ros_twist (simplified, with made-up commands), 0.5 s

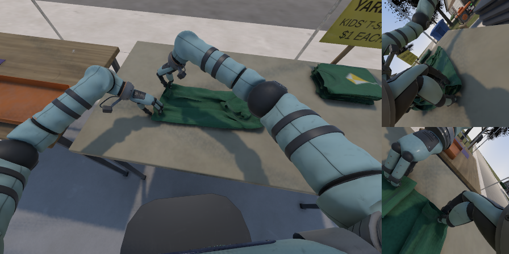R 628 39 42, -3 -7 -100, 37 93 -7, 0, tips 13 32 105, 18 43 106, 2 44 107. L 511 95 17, -3 -23 -97, 12 96 -23, 26, tips 12 -18 104, 18 -56 105, 3 -55 106. Base. Head -6 49. Camera 174 -6 479, 49 -7 -87, -10 -100 2

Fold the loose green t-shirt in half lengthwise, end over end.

right_twist: {linear: {x: 0.000, y: 0.000, z: 0.000}, angular: {x: 0.00, y: 0.00, z: 0.00}}
right_gripper: {position: 0.000}
right_thumb: {thumb_x: 0.000, thumb_y: 0.000, thumb_z: 0.000}
right_index: {index_x: 0.000, index_y: 0.000, index_z: 0.000}
right_middle: {middle_x: 0.000, middle_y: 0.000, middle_z: 0.000}
left_twist: {linear: {x: -0.001, y: -0.014, z: -0.001}, angular: {x: -0.30, y: 0.03, z: 0.00}}
left_gripper: {position: 0.008}
left_thumb: {thumb_x: 0.000, thumb_y: -0.011, thumb_z: 0.001}
left_index: {index_x: 0.000, index_y: 0.018, index_z: 0.000}
left_middle: {middle_x: 0.000, middle_y: 0.017, middle_z: 0.000}
cmd_vel: {linear: {x: 0.000, y: 0.000}, angular: {z: 0.000}}
head: {pan: 0.00, tilt: 0.00}
